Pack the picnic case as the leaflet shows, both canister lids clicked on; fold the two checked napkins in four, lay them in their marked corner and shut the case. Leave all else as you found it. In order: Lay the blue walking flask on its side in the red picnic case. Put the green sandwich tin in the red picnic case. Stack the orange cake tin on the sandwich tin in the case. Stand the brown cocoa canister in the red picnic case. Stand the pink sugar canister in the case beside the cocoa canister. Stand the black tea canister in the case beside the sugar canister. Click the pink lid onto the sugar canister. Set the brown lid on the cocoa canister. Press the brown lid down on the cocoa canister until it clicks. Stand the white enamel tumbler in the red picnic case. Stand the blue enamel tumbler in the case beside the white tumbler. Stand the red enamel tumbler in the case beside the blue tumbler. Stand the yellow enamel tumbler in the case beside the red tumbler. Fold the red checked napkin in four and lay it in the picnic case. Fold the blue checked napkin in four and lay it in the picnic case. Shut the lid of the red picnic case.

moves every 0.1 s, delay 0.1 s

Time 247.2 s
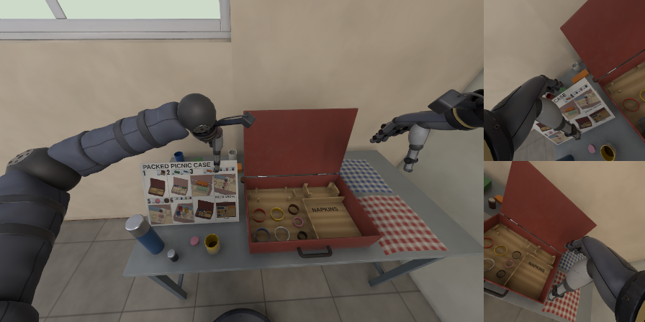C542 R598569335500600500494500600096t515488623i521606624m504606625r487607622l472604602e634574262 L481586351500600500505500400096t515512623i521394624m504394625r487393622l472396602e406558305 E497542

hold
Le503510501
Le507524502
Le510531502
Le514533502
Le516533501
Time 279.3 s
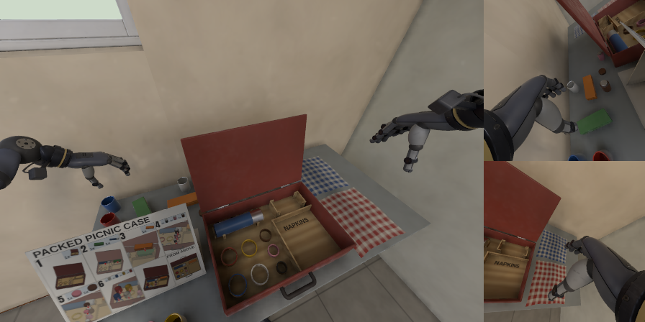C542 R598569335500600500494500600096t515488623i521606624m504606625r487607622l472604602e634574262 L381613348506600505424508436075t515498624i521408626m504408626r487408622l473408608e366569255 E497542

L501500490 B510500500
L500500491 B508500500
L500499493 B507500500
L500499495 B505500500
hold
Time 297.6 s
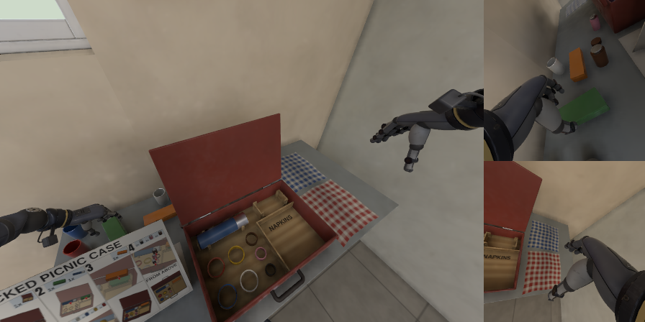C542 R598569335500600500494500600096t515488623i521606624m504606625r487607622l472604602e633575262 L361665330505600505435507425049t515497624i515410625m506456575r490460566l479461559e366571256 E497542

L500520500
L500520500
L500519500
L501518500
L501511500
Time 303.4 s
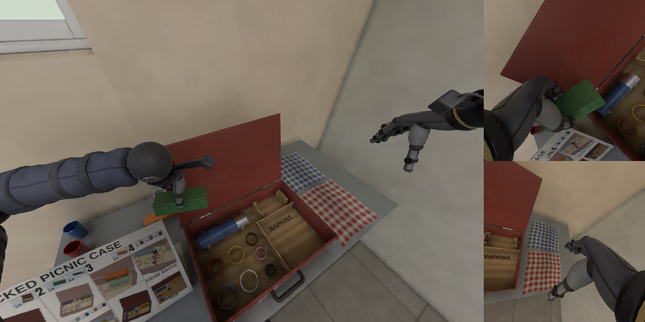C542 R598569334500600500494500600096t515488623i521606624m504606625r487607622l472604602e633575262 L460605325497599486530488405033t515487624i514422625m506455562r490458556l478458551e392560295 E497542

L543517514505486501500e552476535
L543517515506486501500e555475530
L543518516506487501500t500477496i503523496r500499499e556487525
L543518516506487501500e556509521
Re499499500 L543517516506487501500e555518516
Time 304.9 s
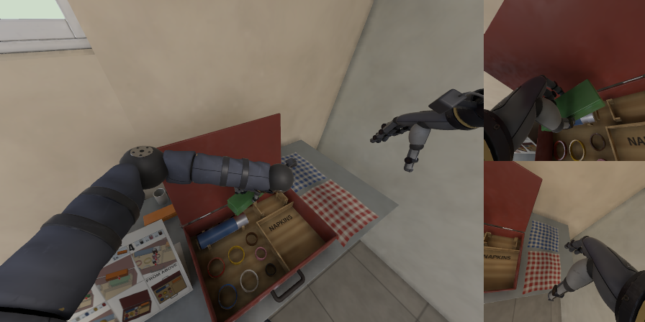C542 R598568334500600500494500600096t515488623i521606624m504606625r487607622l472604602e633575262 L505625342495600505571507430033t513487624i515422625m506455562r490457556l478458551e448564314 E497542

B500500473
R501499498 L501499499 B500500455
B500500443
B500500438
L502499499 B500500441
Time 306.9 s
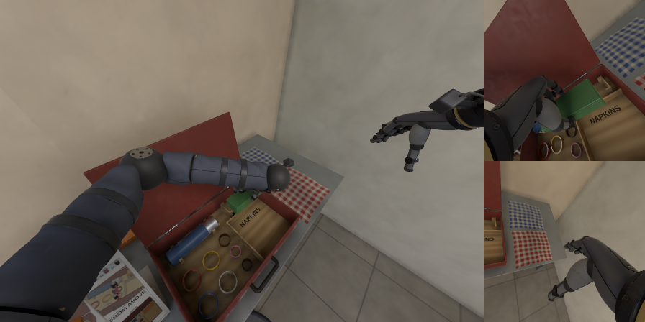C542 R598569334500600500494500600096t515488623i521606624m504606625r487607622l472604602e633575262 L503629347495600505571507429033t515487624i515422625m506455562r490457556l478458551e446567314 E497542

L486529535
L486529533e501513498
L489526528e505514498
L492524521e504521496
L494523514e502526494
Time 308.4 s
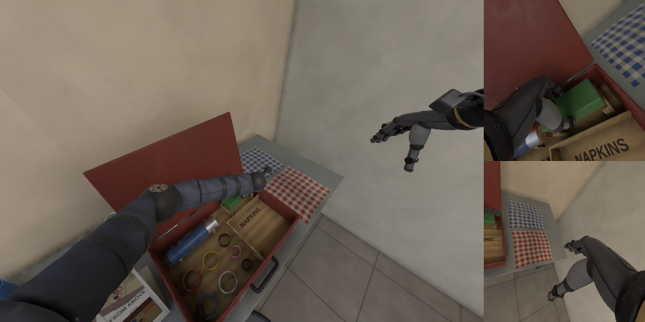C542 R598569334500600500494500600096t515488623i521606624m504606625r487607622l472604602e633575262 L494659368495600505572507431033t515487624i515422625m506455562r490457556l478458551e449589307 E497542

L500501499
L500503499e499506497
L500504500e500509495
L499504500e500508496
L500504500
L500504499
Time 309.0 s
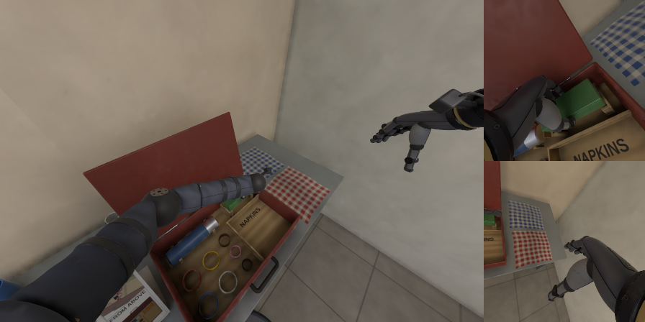C542 R598568334500600500494500600096t515488623i521606624m504606625r487607622l472604602e633575262 L494661368495600505572507431033t515487624i515422625m506455562r490457556l478458551e450592306 E497542

L500503499
L500503499
L500502500
L500500500
hold
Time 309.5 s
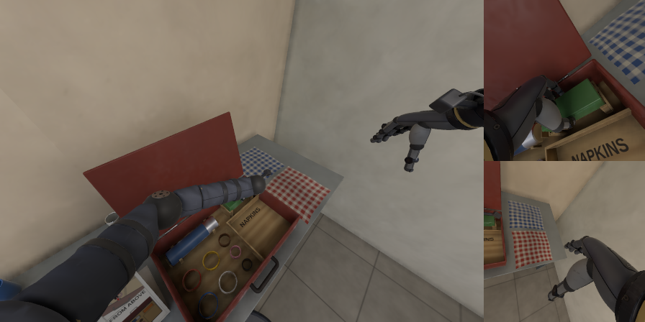C542 R598568334500600500494500600096t515488623i521606624m504606625r487607622l472604602e633575262 L494663368495600505572507431033t515487624i515422625m506455562r490457556l478458551e450593305 E497542

hold
L500500499
L500502500
L500504500
L500505500
L500505499
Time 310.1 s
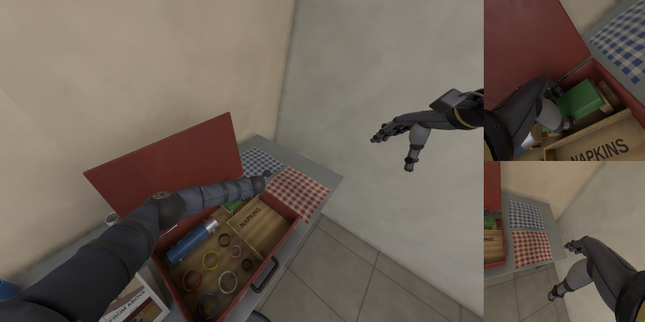C542 R598568334500600500494500600096t515488623i521606624m504606625r487607622l472604602e633575262 L494664368495600505572507431033t515487624i515422625m506455562r490457556l478458551e451594305 E497542

L500504499
L499504500
L499505500
L500505500
L500504500
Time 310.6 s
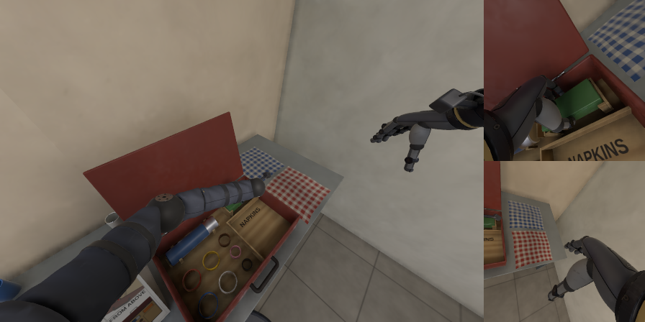C542 R598568334500600500494500600096t515488623i521606624m504606625r487607622l472604602e633575262 L494667368495600505572507431033t515487624i515422625m506455562r490457556l478458551e452595304 E497542

L500504500
L500504499
L500505499
L500505499
L500504500
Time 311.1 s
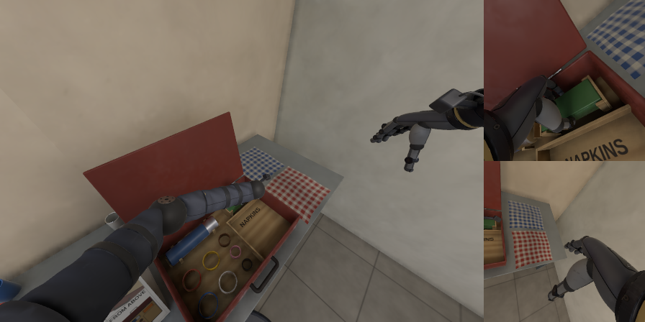C542 R598568334500600500494500600096t515488623i521606624m504606625r487607622l472604602e633575262 L494670368495600505572507431033t515487624i515422625m506455562r490457556l478458551e453597303 E497542

L500504500e501506496
L500504500e501507495
L499505499
L500503500
L500501500
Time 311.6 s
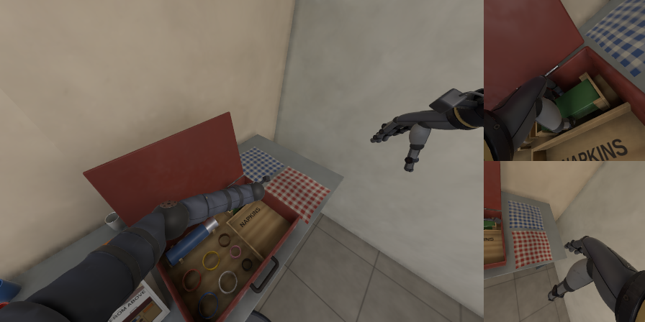C542 R598568334500600500494500600096t515488623i521606624m504606625r487607622l472604602e633575262 L494673368495600505572507431033t515487624i515422625m506455562r490457556l478458551e455599302 E497542

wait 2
L500500500t500488499i501512499
Lt500501500i500501500
Lt500502500i500499500
Lt500503500i500498500
Lt500503500i500497500
Lt500503500i500495500m500501503r500501502l500501501
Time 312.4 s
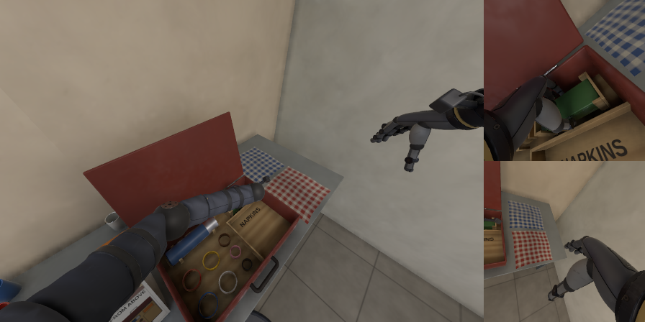C542 R598568334500600500494500600096t515488623i521606624m504606625r487607622l472604602e633575262 L494673369495600505572507431038t515490624i515419626m506455562r490457556l478458551e455599302 E497542

Lt500501500m500501506r500503503l501502505
Lr500502506l500501503
Lm500500506r500501504l501502503
Lm500500506l501502503
Lt501500500r500500502
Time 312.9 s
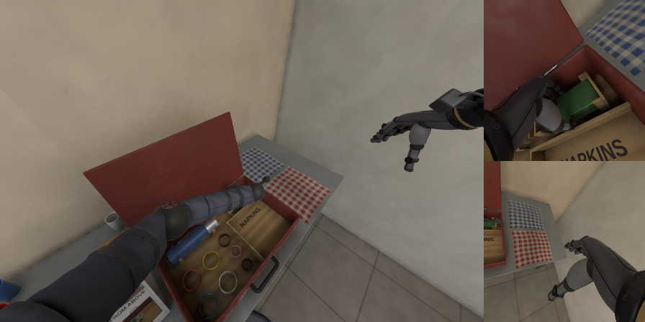C542 R598568334500600500494500600096t515488623i521606624m504606625r487607622l472604602e633575262 L494674369495600505572507431040t515491624i515415626m506457571r490460561l479461556e455599302 E497542

Lm500500503r500500502l500500502
Lr500500502l500500502
L500496499t500501500r500500502
L500488499r500500502l500500501
L500479500r500500502l500499501
L500472499
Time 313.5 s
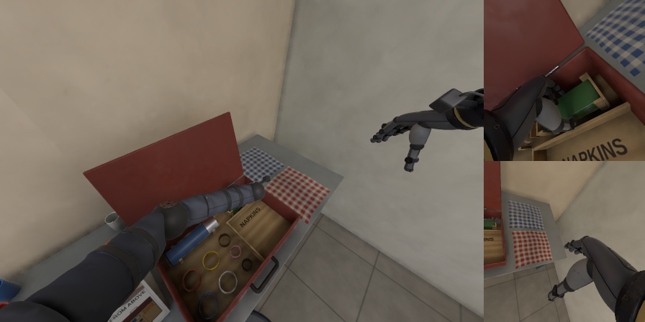C542 R598568334500600500494500600096t515488623i521606624m504606625r487607622l472604602e633575262 L494670368495600505572507431041t515491624i515415626m506457574r490460565l478462559e452598303 E497542

L500467495500501499500
L500464490500503499500e479486509
L501463482499505500500
L502463473498507499500
L502464467498508499500
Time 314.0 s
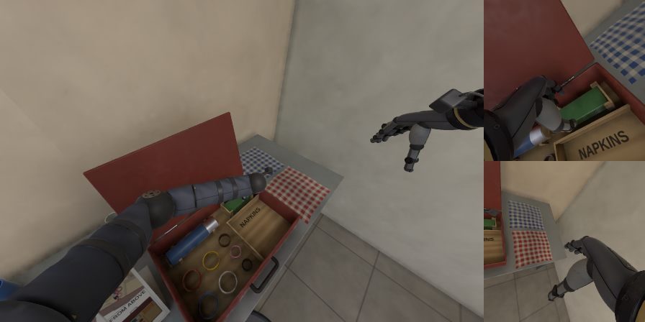C542 R598569334500600500494500600096t515488623i521606624m504606625r487607622l472604602e633575262 L495652362496600505568506427041t515492624i515415626m506457574r490460566l478461560e441592306 E497542

L502465465497508499500
L502465464497508499500e481488503
L502465465498509499500e483480506
L503469469498508499500e487473508
L502477477498506499500e492474507
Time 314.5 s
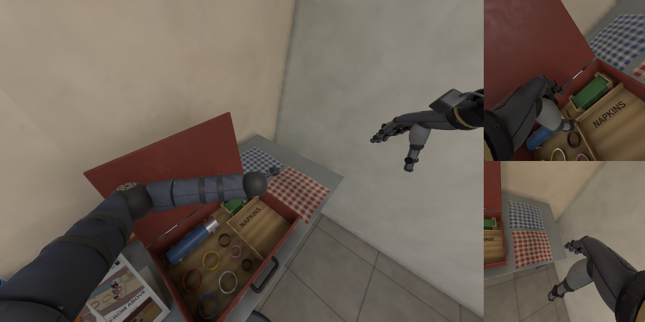C542 R598568334500600500494500600096t515488623i521606624m504606625r487607622l472604602e633575262 L496633344499600502556502417041t515492624i515415626m506457574r490460566l478461560e431583309 E497542

L501486486498503499500e496481505
L500495494498501500500
hold
hold
hold
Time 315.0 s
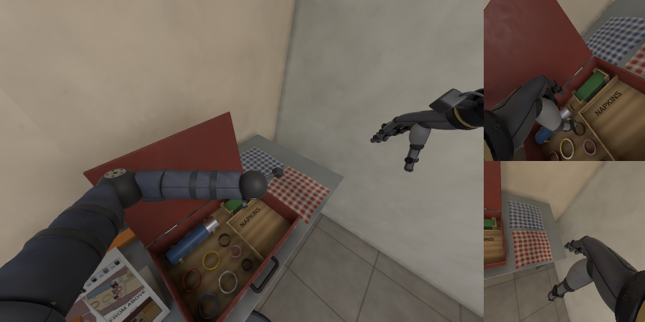C542 R598568334500600500494500600096t515488623i521606624m504606625r487607622l472604602e633575262 L497628338500600500552500415041t515492624i515415626m506457574r490460566l478461560e429578310 E497542

hold
B500500501
B500500511
B500500528
R498500501 L498500500 B500500546
B500500557
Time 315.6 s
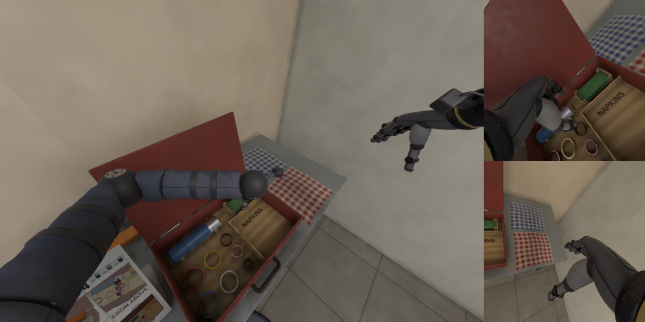C542 R598568335500600500495500600096t515488623i521606624m504606625r487607622l472604602e632575263 L496627339500600500552500415041t515492624i515415626m506457574r490460566l478461560e429578310 E497542

R496499501 B500500560
B500500554
B500500541
B500500523
hold
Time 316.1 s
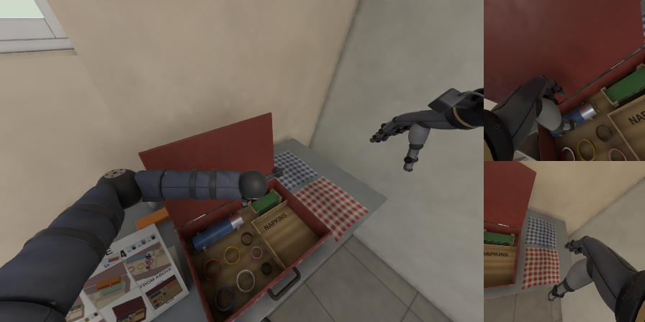C542 R598568335500600500494500600096t515488623i521606624m504606625r487607622l472604602e633575263 L497628338500600500552500415041t515492624i515415626m506457574r490460566l478461560e429578309 E497542

R503500499 L502500500
L502500500
hold
R499500500
hold
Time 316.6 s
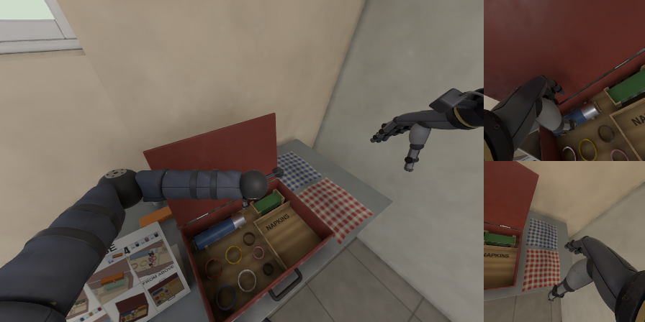C542 R598568335500600500494500600096t515488623i521606624m504606625r487607622l472604602e633575263 L497628338500600500552500415041t515492624i515415626m506457574r490460566l478461560e429578310 E497542

hold
hold
L491496496499499499500t500504500i501495500e490492500
L479491491498499499500e479481500
L468487487497499498500t500504500i500497500e468470498
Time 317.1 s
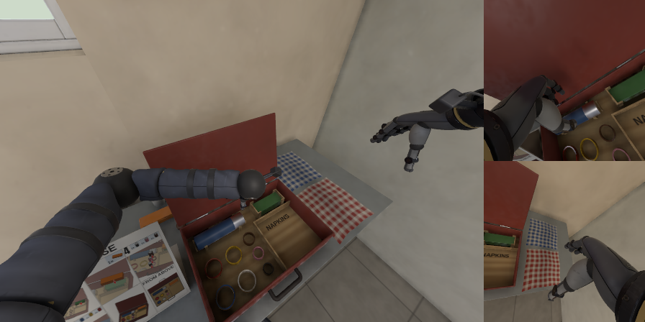C542 R598569334500600500494500600096t515488623i521606624m504606625r487607622l472604602e633575262 L492626337501600498553498415046t515494624i515411626m506457574r490460566l478461560e425574310 E497542

L461485484496498498500e461461495
L458483482495497498500e458459490
L458482482495497497500e457469484
L458482483495497497500e456481479
L458484482495498498500
